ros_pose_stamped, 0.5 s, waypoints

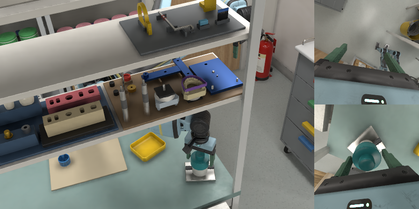R 652 -188 85, -1 1 -100, -94 -33 1, 87. L 377 466 165, 0 0 -100, 0 -100 0, 110. Base. Camera 1254 -899 1161, -58 50 -64, 69 72 -7
right_pose: {position: {x: 0.6515, y: -0.1879, z: 0.0845}, orientation: {x: -0.815, y: 0.579, z: 0.005, w: 0.001}}
right_gripper: {position: 0.0867}
left_pose: {position: {x: 0.3766, y: 0.4664, z: 0.1646}, orientation: {x: 1.000, y: 0.000, z: 0.000, w: 0.000}}
left_gripper: {position: 0.1100}
base: {forward: 0.0000, left: 0.0000, turn_left: 0.000}

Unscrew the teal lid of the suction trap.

right_pose: {position: {x: 0.6516, y: -0.1879, z: 0.0848}, orientation: {x: -0.430, y: 0.903, z: 0.005, w: -0.005}}
left_pose: {position: {x: 0.3767, y: 0.4664, z: 0.1645}, orientation: {x: 1.000, y: 0.000, z: 0.000, w: 0.000}}
